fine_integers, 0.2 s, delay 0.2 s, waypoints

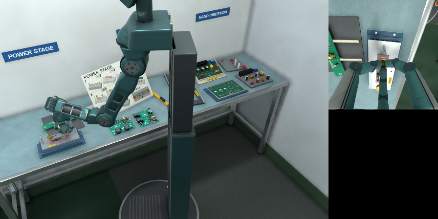R 489 -143 89, 0 0 -100, 2 100 0, 10, tips 0 -13 150, 12 7 150, -12 7 150. Base. Camera 27 1038 1145, -5 -78 -62, -100 7 -1
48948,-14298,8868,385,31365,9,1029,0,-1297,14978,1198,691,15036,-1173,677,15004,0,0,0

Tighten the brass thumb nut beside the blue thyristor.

48843,-14275,8423,7142,30582,-48,0,0,427,14053,-1191,-702,13337,1026,-622,13402,-14,0,-12
